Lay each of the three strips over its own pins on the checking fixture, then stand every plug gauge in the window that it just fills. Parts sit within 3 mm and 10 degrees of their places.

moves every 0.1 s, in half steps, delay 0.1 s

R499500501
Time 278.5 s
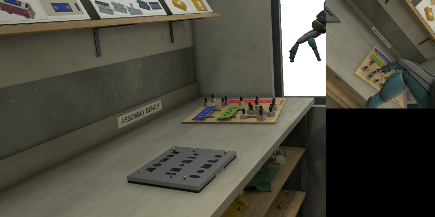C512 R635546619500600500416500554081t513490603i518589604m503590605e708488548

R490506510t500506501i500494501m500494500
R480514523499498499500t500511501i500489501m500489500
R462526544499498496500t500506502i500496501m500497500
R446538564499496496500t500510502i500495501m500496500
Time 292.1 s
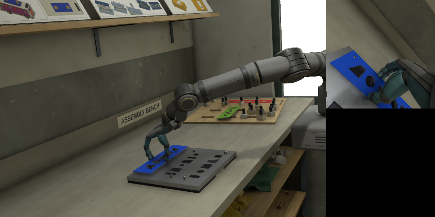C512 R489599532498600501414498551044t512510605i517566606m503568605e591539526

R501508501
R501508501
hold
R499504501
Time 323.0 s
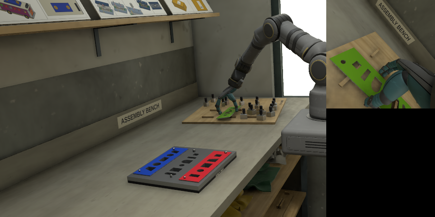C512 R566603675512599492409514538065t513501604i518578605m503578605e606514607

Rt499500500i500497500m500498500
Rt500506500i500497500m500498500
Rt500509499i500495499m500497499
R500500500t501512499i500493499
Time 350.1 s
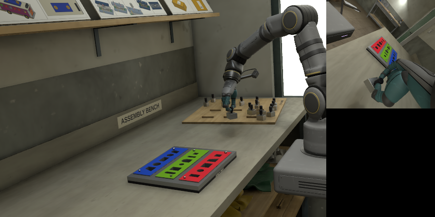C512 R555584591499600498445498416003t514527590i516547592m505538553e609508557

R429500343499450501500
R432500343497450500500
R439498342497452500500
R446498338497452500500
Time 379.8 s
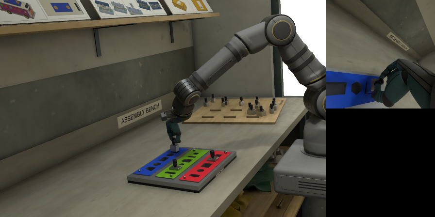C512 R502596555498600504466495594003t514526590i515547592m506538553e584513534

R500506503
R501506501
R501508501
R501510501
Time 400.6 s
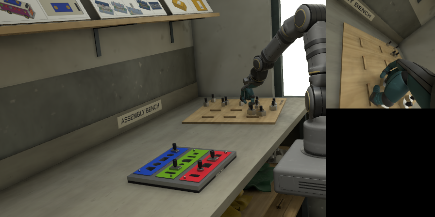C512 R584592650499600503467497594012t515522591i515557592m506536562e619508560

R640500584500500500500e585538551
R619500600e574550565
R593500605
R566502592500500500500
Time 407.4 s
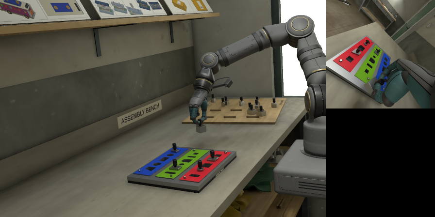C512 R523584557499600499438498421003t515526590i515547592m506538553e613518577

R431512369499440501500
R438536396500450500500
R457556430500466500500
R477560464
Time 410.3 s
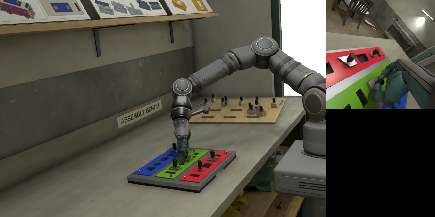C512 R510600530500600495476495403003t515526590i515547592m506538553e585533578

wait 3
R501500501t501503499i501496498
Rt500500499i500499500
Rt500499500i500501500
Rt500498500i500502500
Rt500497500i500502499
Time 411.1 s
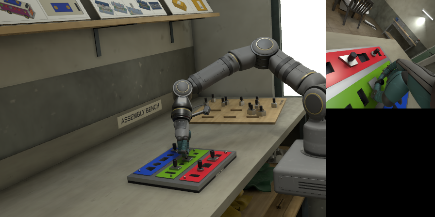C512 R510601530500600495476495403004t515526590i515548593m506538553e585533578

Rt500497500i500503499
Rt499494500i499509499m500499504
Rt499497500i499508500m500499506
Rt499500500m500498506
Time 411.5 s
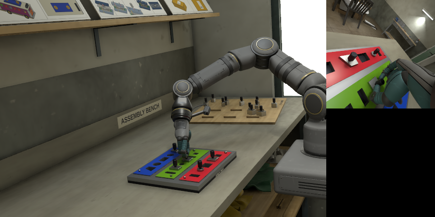C512 R510601530500600495476495403010t515522590i515552592m506537553e585533579

Rm499500505
R500488500m499500504
R500466500
R510450516500504500500
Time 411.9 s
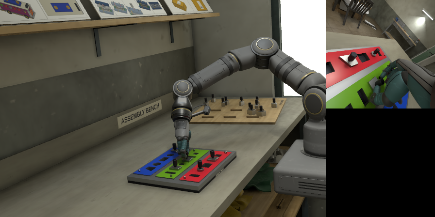C512 R510601530500600495476495403013t514521590i514558592m505536560e585533578

R525444543500514500500
R547454580500524500500i500499500
R565472610500534500500
R577490631501540499500e620468523
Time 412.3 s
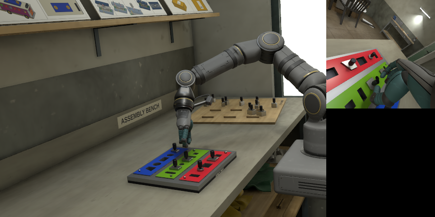C512 R513593535500600495470495405013t514522590i514558592m505536562e592528579

R583498643501544499500
R584502644501546499500
R582500646501546499500
R584502644501546499500
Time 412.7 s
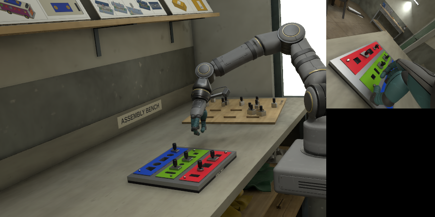C512 R526592557499600496449496414012t514522590i514557592m505536562e612523582

R585500646501544499500
R585502646500544497500
R584500644499544499500
R584502644500546500500
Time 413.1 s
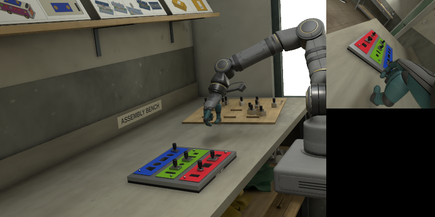C512 R538592578498600497431496428012t514522590i514557592m505536562e628522580

R585500643501546499500
R587502644501546499500
R585500643501546499500
R584502644501546499500
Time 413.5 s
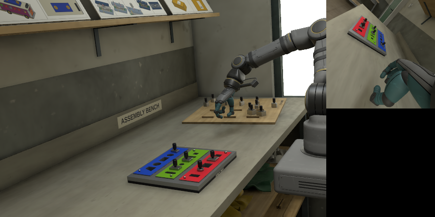C512 R553592604497600497413496451012t514522590i514557592m505536562e637523578

R584500644501546499500
R584502644501546499500
R584502644501546499500
R584502644501546499500
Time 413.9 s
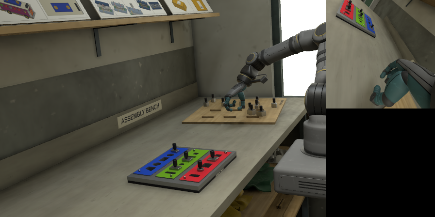C512 R566592625497600498404496472012t514522590i514557592m505536562e641526580

R584502644501544499500
R578502638501544499500
R573502627501540499500
R560500608501534499500
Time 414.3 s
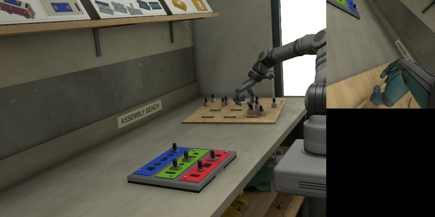C512 R580592648497600499400497497012t514522590i514557592m505536562e641532585

R547500586504528499500
R530500557501518499500
R515500530501510499500
hold
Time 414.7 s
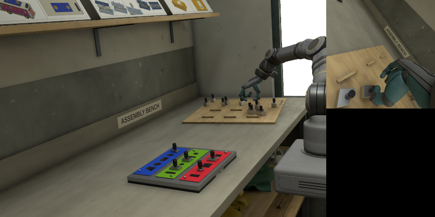C512 R590593667497600500401497517012t514522590i514557592m505536562e638538590

R500500503
hold
hold
R497510500
R496522499503500500500
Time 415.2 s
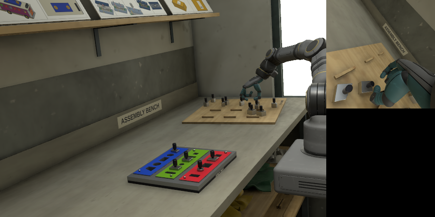C512 R591593668498600500402498519012t514522590i514557592m505536562e638539591

R497534497e514510500
R497536497
R497534497
R499528499
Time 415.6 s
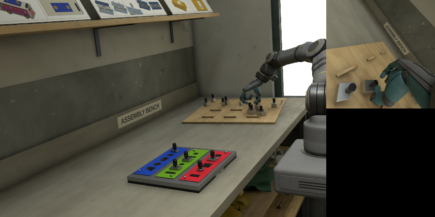C512 R591597668497600501402497519012t514522590i514557592m505536562e639541591

hold
hold
hold
R497500500
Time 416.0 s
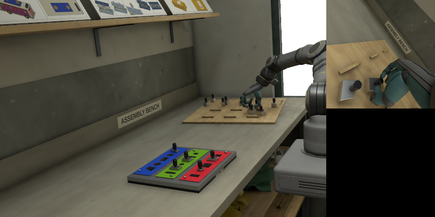C512 R591600668497600501402497519012t514522590i514557592m505536562e640542591

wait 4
R499500499
hold
hold
hold
Rt501504500i501495500
hold
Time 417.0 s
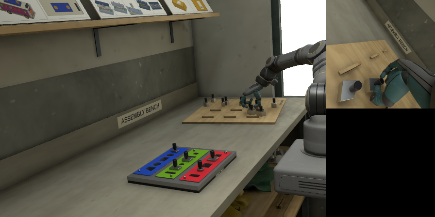C512 R590601668497600501402497519012t514522590i514557592m505536562e640542591

Rt501504500i501495500
Rt500503500i500495500
Rt500497500i500495500
Ri500495500
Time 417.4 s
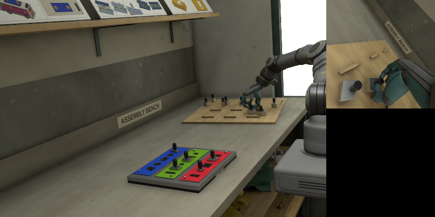C512 R591601668497600501402497519006t515525591i515552592m505536562e640542591

Ri501495500
Rt500502500i500498499
Rt500505499i500497498m500501499
Rt501507497i501496496m501500497
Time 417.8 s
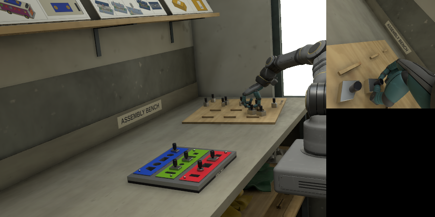C512 R590601668497600501402497519006t515522590i516547592m505536562e640542591

R499488499
R497468500t500506498i501494497m500500497
R496440496500502500500m500500497
R493412487500504500500
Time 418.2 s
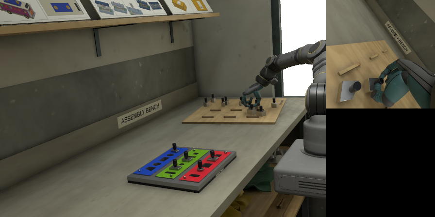C512 R590599668497600501402497519003t515526590i516547591m506536559e640541591

R481408460500510500500m500500497
R465426420500516500500
R445456383500524500500
R432480363499530501500t501506498m500501498
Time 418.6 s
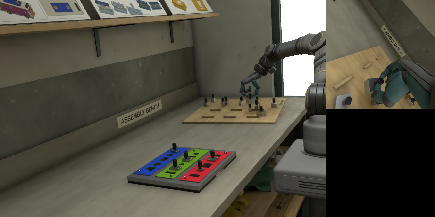C512 R588586663497600502403497523003t514526590i516547592m505536555e640531585

R416496364497536500500
R399504381497538500500
R379506403499540499500
R363504424499538499500
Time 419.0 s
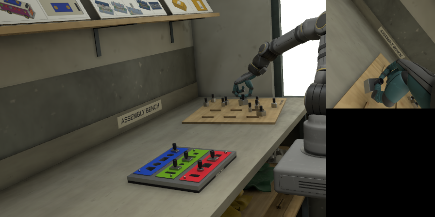C512 R575583641497600502409497541003t514526591i516547592m505537553e637514567

R354500433500534500500
R353498434500530500500
R357498424501526501500
R364496411501522501500
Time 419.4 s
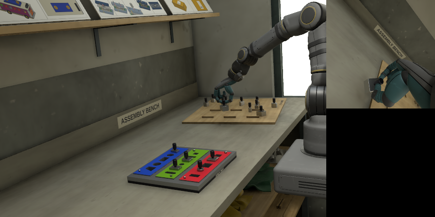C512 R553584629499600502419498558003t514526591i515547592m505537553e622508559

R373496397500520503500
R382496386500520503500
R392498377499520501500
R403498368500518500500
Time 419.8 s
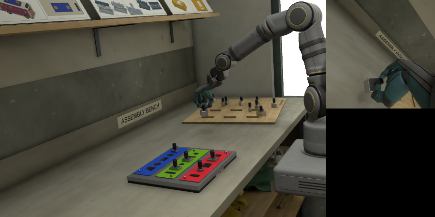C512 R532584614499600502426497568003t514526591i515547592m505537553e610506553

R416498361500518500500
R429496355501518501500
R440498349501518501500
R453498345501518501500e479504478
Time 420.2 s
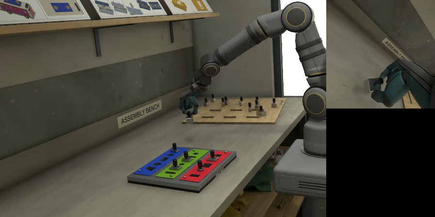C512 R518584595499600502433498574003t514526591i515547592m505537553e604506548

R467498342500518500500
R483498341499518501500
R498498340499520501500
R514498342500520500500
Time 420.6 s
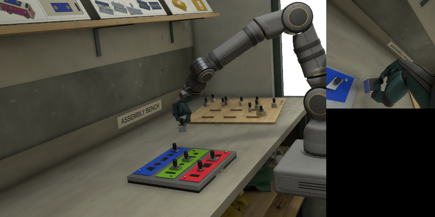C512 R510584566499600503442497581003t514526591i515547592m505537553e601507544

R538498349499522499500
R567498363499524499500
R583498370499528499500
R579500371500532500500
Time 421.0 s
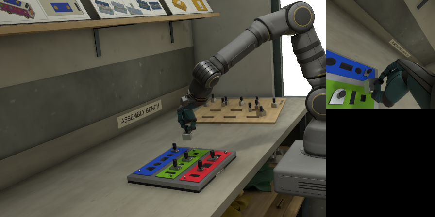C512 R515584541499600503452497588003t514526591i515547592m505537553e600506539

R553514382499530499500
R521538401499524499500
R500556434499516499500
R494562465
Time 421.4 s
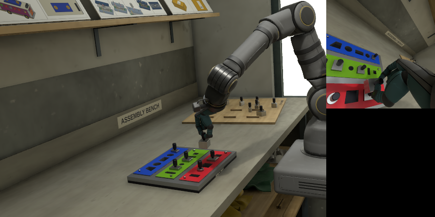C512 R525585523499600503465496594003t514526591i515547592m505537553e597507535

R496550487e455522505
R499532499
hold
R500506503
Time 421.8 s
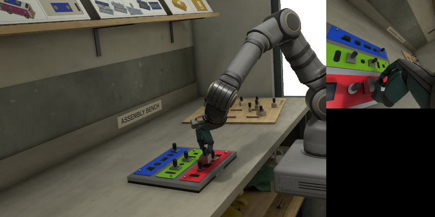C512 R524595516499600503470497595003t514526591i515547592m505537553e588511535

R501500501
hold
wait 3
R501498504
hold
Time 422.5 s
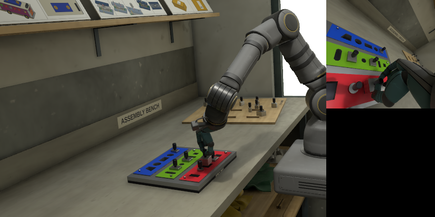C512 R524596516499600503470497595003t514526591i515547592m505537553e587512536

hold
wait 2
R501498504500506500500t501506497i501495498m500500499
R504502507500514503500
R504504507500516503500
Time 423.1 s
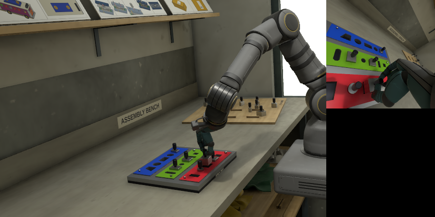C512 R524596517499600503471497596003t514526591i515547592m505537553e587512536

hold
R503504503500506500500
hold
R500504503
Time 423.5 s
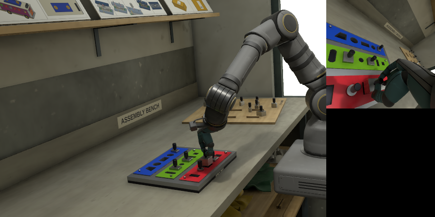C512 R525596517498600503477497597003t514526590i516547592m505537552e586512536

R500506503
R500508503
R501508501
R501510501
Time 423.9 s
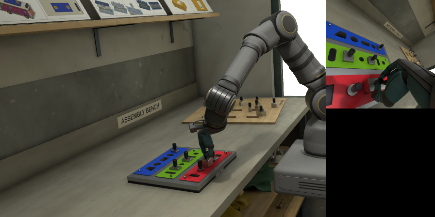C512 R525598517499600503478497597003t514526590i516547592m505537552e585513536

R500510503
R500512503
R500512503
R501510501
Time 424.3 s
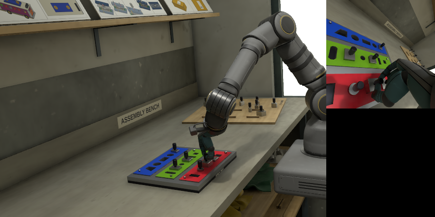C512 R525600518499600503478496597003t514526590i516547592m505537552e584513536

R501506501
hold
hold
Rt501504498i501496498
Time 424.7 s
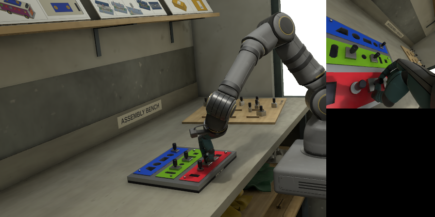C512 R525601517499600503478497597003t514526590i516547592m505537552e584514535

Rt500501499i500499499
Rt500499500i500501500
R500500503i500501500
Rt500498500i500502500
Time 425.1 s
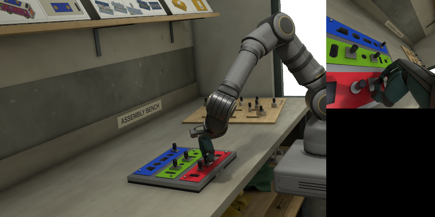C512 R525601517499600503478497597004t515526590i516548592m505537552e584514535

Rt500497500i500502500
Rt499494501i499507500m500500502
Rt499493500i499508499m500500505
Rt500497500
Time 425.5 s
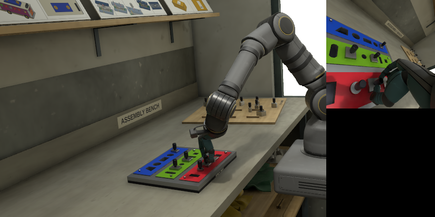C512 R525601518499600503478497597011t514521591i515552592m505537553e584514535

Rt500501500m500500505
R501496501t500503500m500500505
R501478501
R503460506m500499503
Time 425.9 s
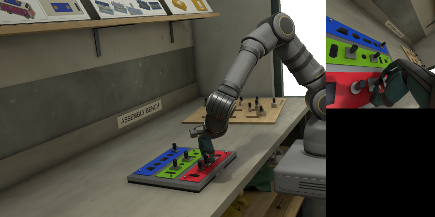C512 R525601518499600503478497597014t514521591i515557591m505537560e584514536

R512448530
R520448558
R506464595500502500500
R481480621
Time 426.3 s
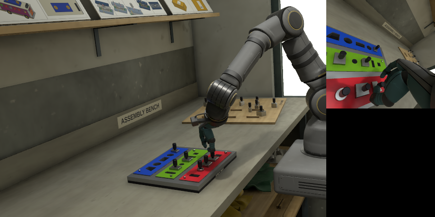C512 R527593523499600503478497597013t514521591i515557591m505536562e590510536

R455494638
R447498649500502500500
R458500655
R475500661
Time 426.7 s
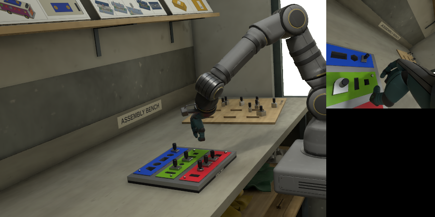C512 R521592544499600503479497598013t514521591i515557591m505536562e595508540

R493500663
R507498663
R521500663500502500500
R531500662
